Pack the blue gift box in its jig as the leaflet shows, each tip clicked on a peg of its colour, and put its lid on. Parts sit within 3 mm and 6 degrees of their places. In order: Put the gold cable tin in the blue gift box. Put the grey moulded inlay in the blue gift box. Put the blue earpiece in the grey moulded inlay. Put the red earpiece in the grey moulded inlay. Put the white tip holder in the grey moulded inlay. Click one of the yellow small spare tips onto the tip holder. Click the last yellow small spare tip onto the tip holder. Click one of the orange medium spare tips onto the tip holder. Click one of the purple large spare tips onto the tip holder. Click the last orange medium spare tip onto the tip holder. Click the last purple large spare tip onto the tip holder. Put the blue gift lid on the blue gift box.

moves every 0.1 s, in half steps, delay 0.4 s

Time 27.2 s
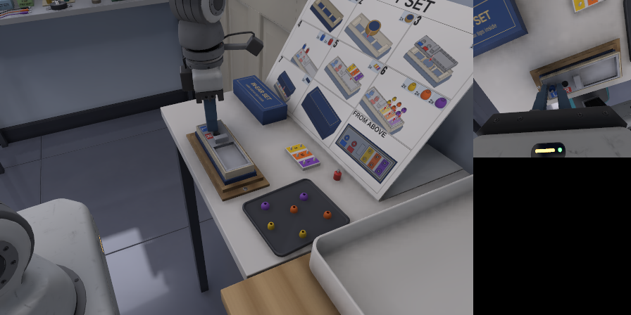C539 R484594390503600500515500401018e443476331

R587464454499500502500
R596478449
R601492448
R601500446500500500500
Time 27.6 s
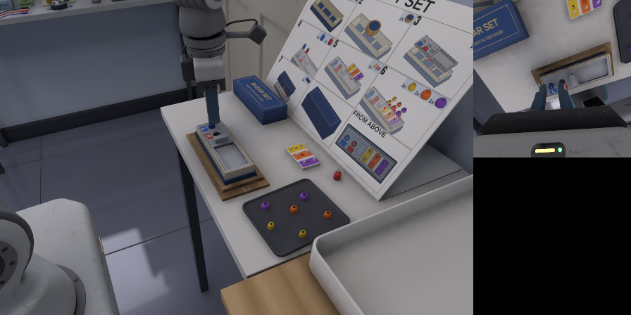C539 R488587388503600500515500401023e442474326

R601508446
R599514448
R600524450
R594532452
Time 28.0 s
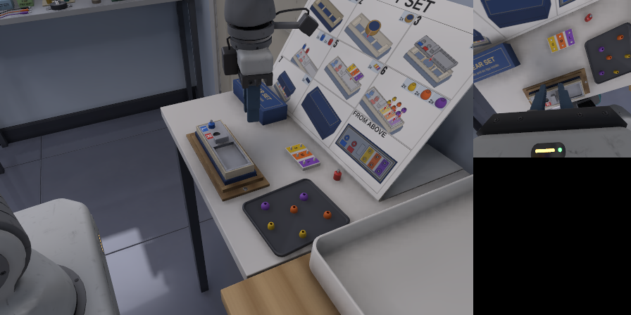C539 R511583376501600500515500401023e450476325

R581542458500500500500
R563546467
R538540479
R518530491
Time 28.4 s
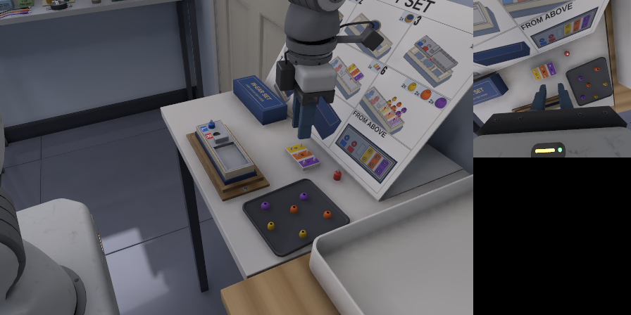C539 R531587366501600500515500401023e462480325

R504516499
hold
hold
R500500500
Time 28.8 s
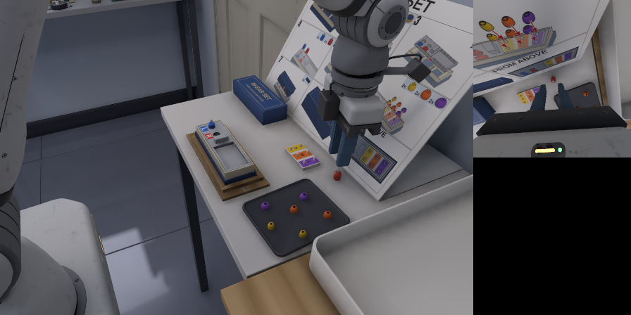C539 R540594361500600500515500401023e471485326

R500502500
R500512500
R500520500
R500526500
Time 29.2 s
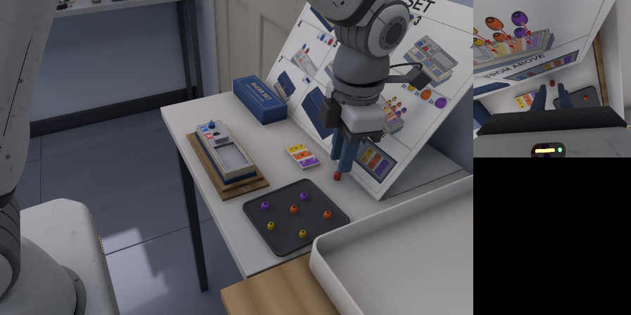C539 R540596361501600500515500401023e471485327

R499524498
R499516498
R500510500
hold
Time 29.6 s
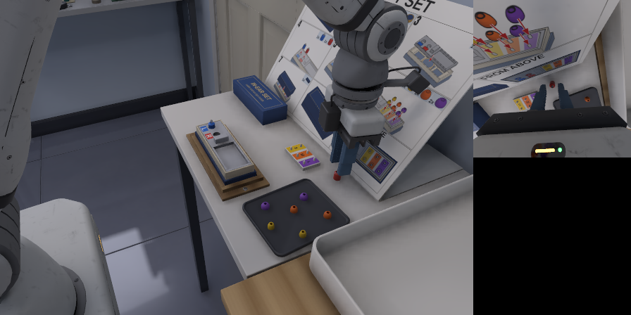C539 R540599361501600500515500401023e473486327

R500502500
R500500500500500500492
hold
hold
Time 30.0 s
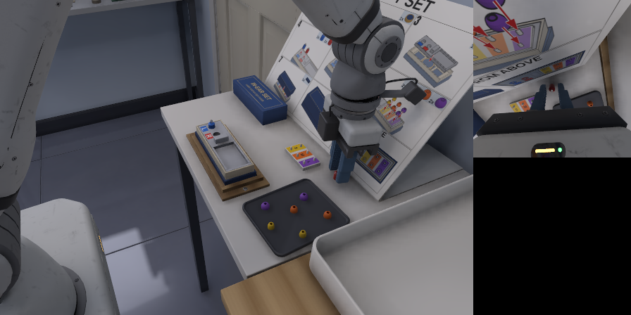C539 R540602361501600500515500401023e474487328

R500500500500500500492
R500500500500500500494
R500500500500500500495
hold
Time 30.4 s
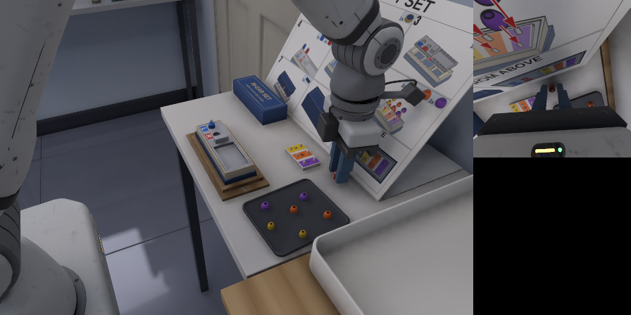C539 R540602361501600500515500401015e474487328

R500500500500500500495
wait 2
R496482501500506500500
R488464503500514500500
R467446514500528500500
R443442525500540500500
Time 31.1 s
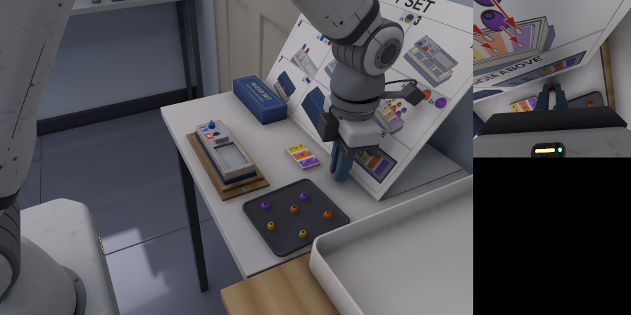C539 R540602361501600500514500401012e474487328

R422448533500544500500
R411460536501544502500
R407472539501544502500
R406480542501544502500
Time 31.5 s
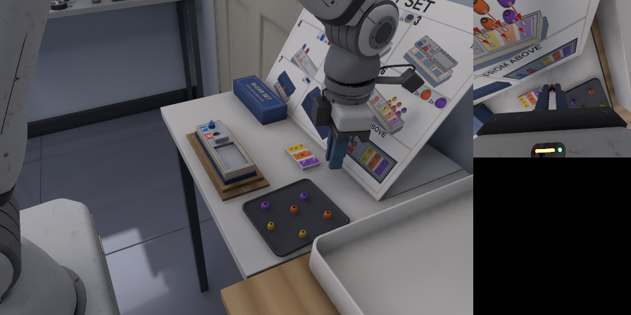C539 R532591365501600500492500400012e466482326

R404486542501544502500
R403492541501546502500
R405500540500546500500
R407508539500546500500
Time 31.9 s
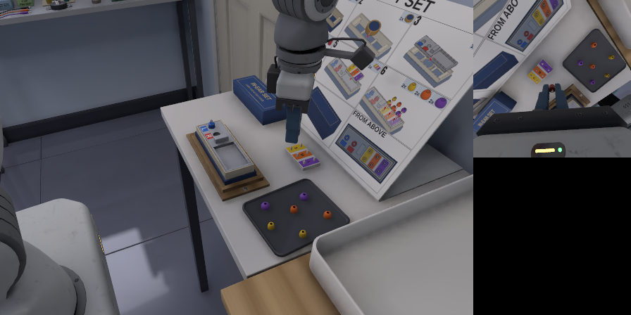C539 R513586373501600500462500407012e453477325

R420518534501546502500
R437524527501542502500
R463526517501530502500
R482524509500518500500
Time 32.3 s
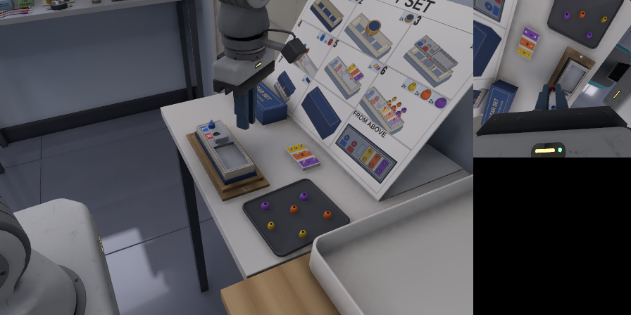C539 R496586380501600500437500422012e444474324

hold
R500504500502504499500
R502500499
R500500500500500500500
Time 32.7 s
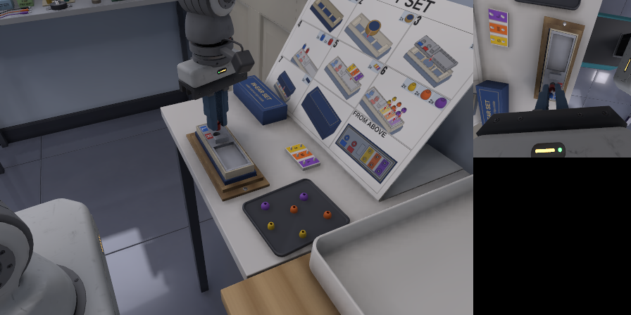C539 R487591383501600499422500438012e442475326

hold
R500502500
R502506499499500498500
R502510499
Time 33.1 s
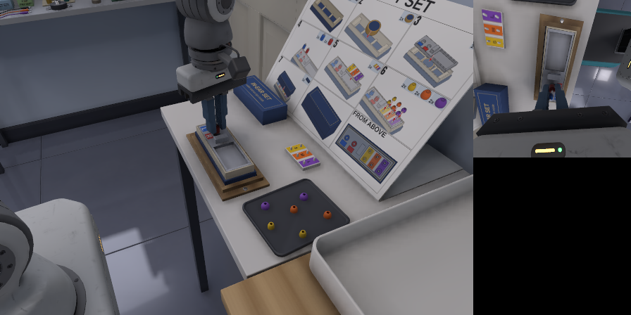C539 R486592383501600500421501439012e442475326

R500510500
R499510498
R500508500
hold
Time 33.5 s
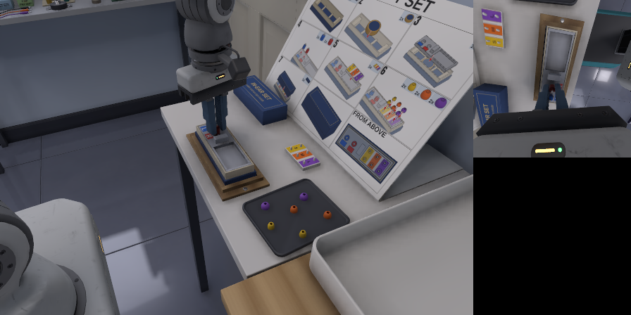C539 R487593383501600500421501439012e443475327

hold
hold
R499500498500500500510
R499500498500500500506
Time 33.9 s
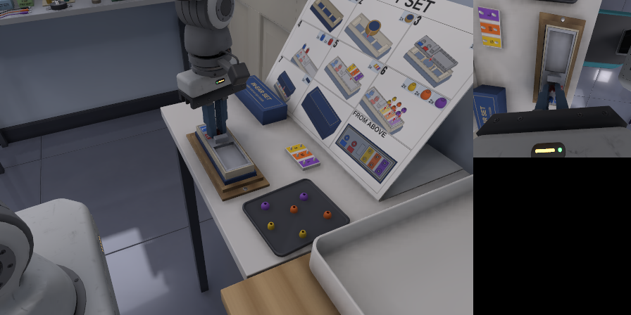C539 R487594383502600500421501439012e443475328

hold
hold
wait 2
R500484500
R504466501500502500532
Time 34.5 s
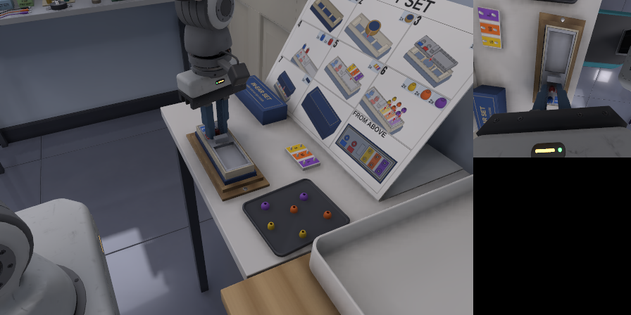C539 R487595383502600500421501439018e443475328

R526448495500506500500
R553446489500510500500
R578460483500514500500
R591480482500516500500
R598500480501514502500
R598514480500514500500
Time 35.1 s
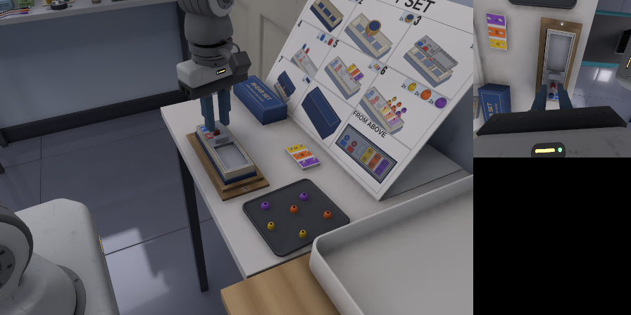C539 R490587383501600499419501441030e442474324

R594530481500514500500
R587540483500514500500
R569548486500512500500
R547550490501508498500
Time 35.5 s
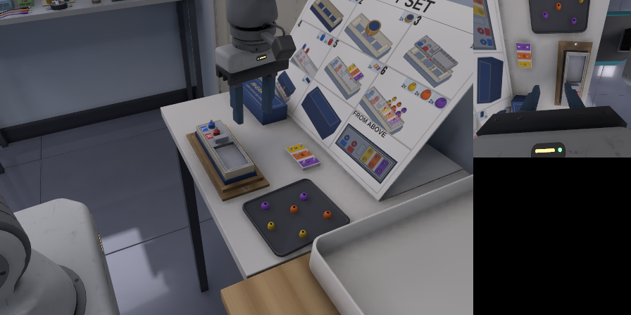C539 R509584379500600500413500450050e451477327

R524542495501506498500
R510530497
R502514499
hold
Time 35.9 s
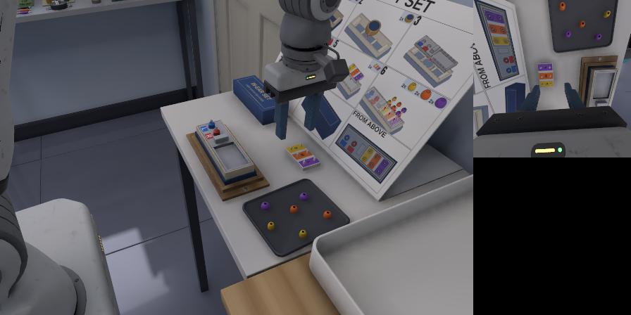C539 R526593376500600500409500459050e463482331

hold
R500510500
R498518501
R498522501
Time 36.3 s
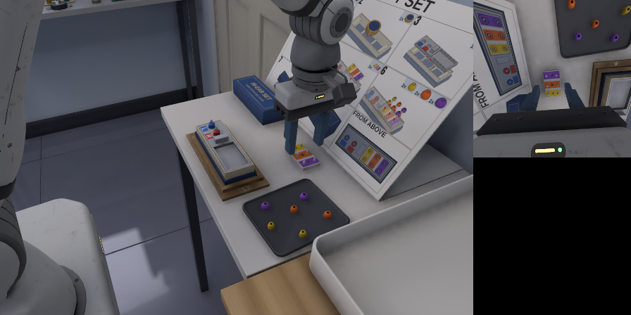C539 R527597375501600500408501460050e466484332

R498518501
R500514500
R500510500
hold
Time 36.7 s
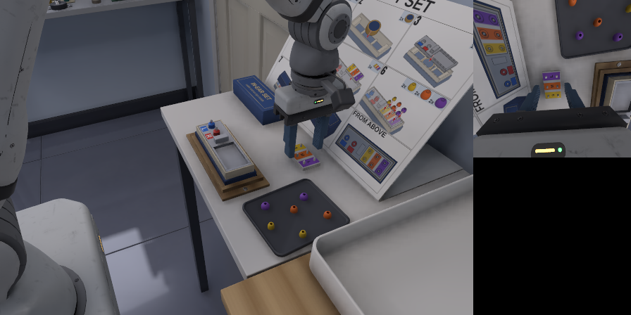C539 R527601376501600500408501460050e467485333

hold
R500500500500500500492
hold
hold
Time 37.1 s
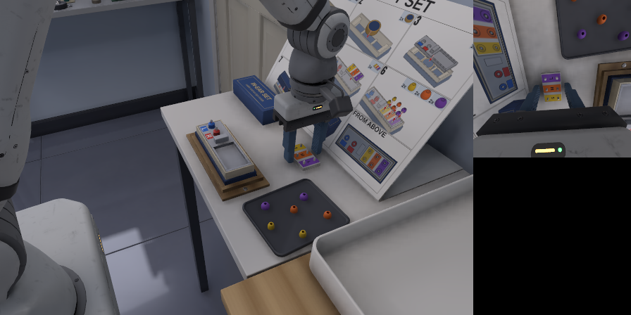C539 R527603376501600500408501460050e468485334

R500498500500500500492
hold
R500500500500500500492
hold
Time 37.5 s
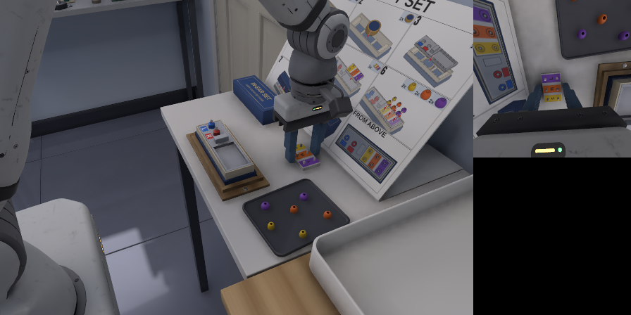C539 R527603376501600500408501460042e468485334

R500500500500500500492
hold
hold
R493480498
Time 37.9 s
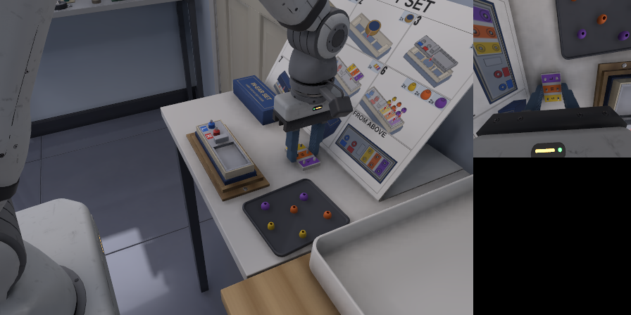C539 R527603376501600500408501460037e468485334

R482460495
R450446487
R422448483
R400460477
R393474477
R400488477499500502500
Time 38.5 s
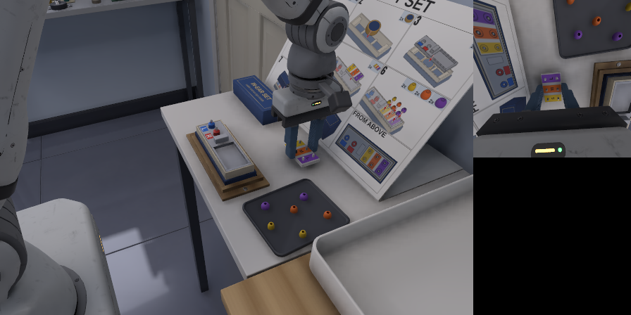C539 R524597375501600501408501460037e462482331

R413500481
R442510486
R467514493
R487510498
